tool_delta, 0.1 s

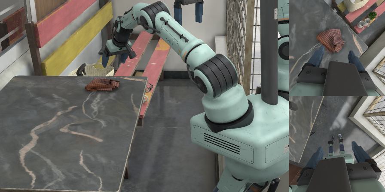R 155 463 1821, 0 100 0, 80 0 60, 94. L -155 665 1968, -27 84 47, 86 0 50, 80. Camera 1565, -1 39 92, 100 3 0

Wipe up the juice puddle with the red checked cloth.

done
